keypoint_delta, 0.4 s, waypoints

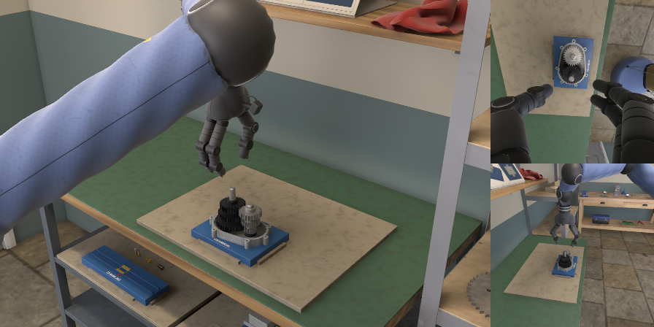R -42 587 1175, 0 100 1, -66 0 -75, 69, tips 0 -46 175, 15 46 177, -15 46 177. Base. Camera 1659, -1 45 89, 100 1 0

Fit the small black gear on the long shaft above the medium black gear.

R500466500504500503498499496t500499500i500500499m500500500 B500500500
